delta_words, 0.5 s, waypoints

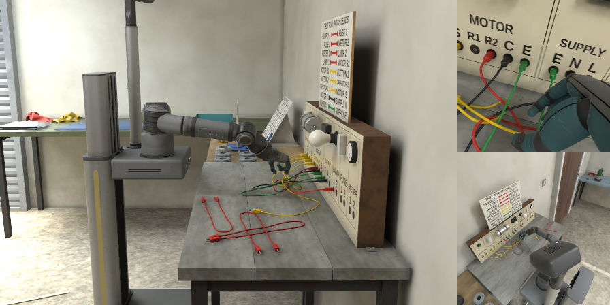R 183 408 1600, 11 85 52, 98 0 -20, 15, tips 13 20 104, 12 58 105, 5 37 63. Base. Camera 499, 0 21 98, 100 0 0

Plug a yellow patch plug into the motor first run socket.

R right 4 down 33 away 21 close 9t500504501i500497500m500500500 B500500500
